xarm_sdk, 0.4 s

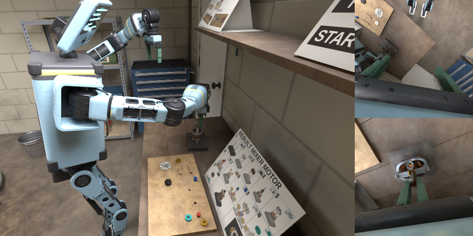R 588 -220 963, -1 0 -100, 54 84 -1, 14. L 432 11 1317, 0 0 -100, 0 100 0, 110. Base. Camera -54 -992 1547, 46 74 -48, 84 -54 -2
right.set_servo_cartesian([587.5, -219.7, 963.0, -179.6, -0.1, 147.0])
right.set_gripper_position(109)
left.set_servo_cartesian([431.7, 11.1, 1316.9, 180.0, -0.1, -180.0])
left.set_gripper_position(850)
base.move(0.0, 0.0, 0.0)

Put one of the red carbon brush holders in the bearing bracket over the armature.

right.set_servo_cartesian([587.3, -219.6, 953.2, -179.6, -0.1, 147.0])
right.set_gripper_position(0)
left.set_servo_cartesian([431.6, 11.0, 1317.0, 180.0, -0.1, -180.0])
